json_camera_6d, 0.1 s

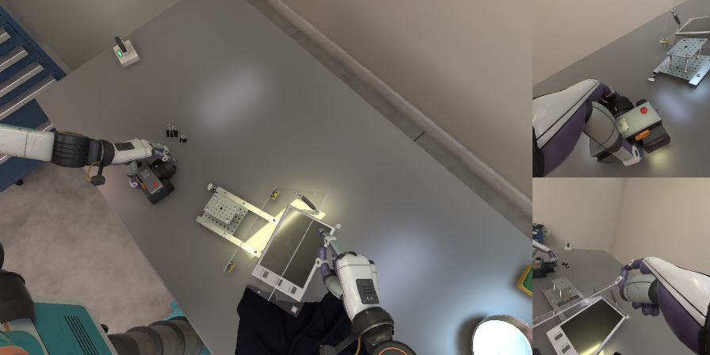R 107 164 660, -38 -3 93, 10 -99 1, 0, tips 33 78 94, 29 110 115, 5 29 74, -8 26 69, -19 29 65. L -300 -14 933, 24 54 81, -78 60 -17, 93, tips 15 10 122, 21 -106 118, 4 -100 123, -12 -99 119, -28 -99 100. Camera 886, -8 -36 -93
{"right": {"position": [0.107, 0.164, 0.660], "rotation": [-0.920, -0.099, -0.379, 0.104, -0.995, 0.005], "gripper": 0.000, "thumb": [0.033, 0.078, 0.094], "index": [0.029, 0.110, 0.115], "middle": [0.005, 0.029, 0.074], "ring": [-0.008, 0.026, 0.069], "little": [-0.019, 0.029, 0.065]}, "left": {"position": [-0.300, -0.014, 0.933], "rotation": [0.578, 0.589, -0.564, -0.779, 0.604, -0.168], "gripper": 0.093, "thumb": [0.015, 0.010, 0.122], "index": [0.021, -0.106, 0.118], "middle": [0.004, -0.100, 0.123], "ring": [-0.012, -0.099, 0.119], "little": [-0.028, -0.099, 0.100]}}

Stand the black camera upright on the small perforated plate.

{"right": {"position": [0.108, 0.164, 0.660], "rotation": [-0.920, -0.099, -0.379, 0.104, -0.995, 0.005], "gripper": 0.000, "thumb": [0.033, 0.078, 0.094], "index": [0.029, 0.110, 0.115], "middle": [0.005, 0.029, 0.074], "ring": [-0.009, 0.026, 0.069], "little": [-0.019, 0.029, 0.064]}, "left": {"position": [-0.300, -0.013, 0.933], "rotation": [0.578, 0.589, -0.564, -0.779, 0.603, -0.169], "gripper": 0.092, "thumb": [0.015, 0.006, 0.122], "index": [0.021, -0.106, 0.118], "middle": [0.004, -0.095, 0.123], "ring": [-0.012, -0.098, 0.119], "little": [-0.028, -0.096, 0.102]}}
